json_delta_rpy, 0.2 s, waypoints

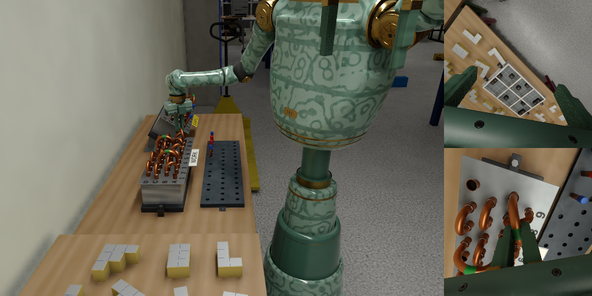R 287 -518 175, 1 -1 -100, -100 5 -1, 11. L 411 418 635, 1 0 -100, -1 100 0, 110. Base. Camera 848 739 727, -47 -77 -43, -85 53 -2

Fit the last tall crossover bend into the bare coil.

{"right": {"position": {"x": -2.8, "y": 0.8, "z": -19.1}, "rotation": {"roll": 0.5, "pitch": 0.9, "yaw": 0.0}, "grip": 0.00}, "left": {"position": {"x": 2.2, "y": -4.1, "z": 0.9}, "rotation": {"roll": 0.2, "pitch": 0.1, "yaw": 0.0}}}
